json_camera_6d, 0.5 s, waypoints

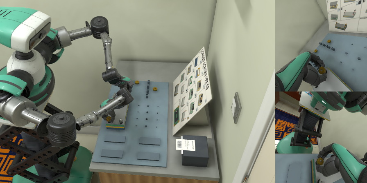R -141 134 1378, 2 76 65, -78 -40 48, 21, tips 14 29 125, 24 65 126, 7 66 125, -10 40 66, -22 39 60. L -63 13 1514, 1 75 66, -48 58 -65, 21, tips 15 -27 124, 24 -63 126, 7 -64 126, -10 -40 66, -22 -39 60. Base. Camera 1080, -2 -75 -66
{"right": {"position": [-0.141, 0.134, 1.378], "rotation": [-0.626, 0.518, -0.583, -0.779, -0.400, 0.482], "gripper": 0.021, "thumb": [0.014, 0.029, 0.125], "index": [0.024, 0.065, 0.126], "middle": [0.007, 0.066, 0.125], "ring": [-0.010, 0.040, 0.066], "little": [-0.022, 0.039, 0.060]}, "left": {"position": [-0.063, 0.013, 1.514], "rotation": [0.876, 0.309, -0.370, -0.482, 0.582, -0.655], "gripper": 0.021, "thumb": [0.015, -0.027, 0.124], "index": [0.024, -0.063, 0.126], "middle": [0.007, -0.064, 0.126], "ring": [-0.010, -0.040, 0.066], "little": [-0.022, -0.039, 0.060]}, "base": [0.000, 0.000, 0.000]}

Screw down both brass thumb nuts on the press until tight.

{"right": {"position": [-0.142, 0.134, 1.379], "rotation": [-0.995, -0.053, 0.081, 0.095, -0.649, 0.754], "gripper": 0.004, "thumb": [0.016, 0.040, 0.122], "index": [0.023, 0.058, 0.124], "middle": [0.006, 0.059, 0.124], "ring": [-0.010, 0.040, 0.062], "little": [-0.020, 0.039, 0.056]}, "left": {"position": [-0.063, 0.013, 1.514], "rotation": [0.083, 0.657, -0.749, -0.997, 0.063, -0.055], "gripper": 0.004, "thumb": [0.016, -0.038, 0.122], "index": [0.023, -0.056, 0.124], "middle": [0.006, -0.058, 0.124], "ring": [-0.010, -0.041, 0.063], "little": [-0.021, -0.039, 0.058]}, "base": [0.000, 0.000, 0.000]}
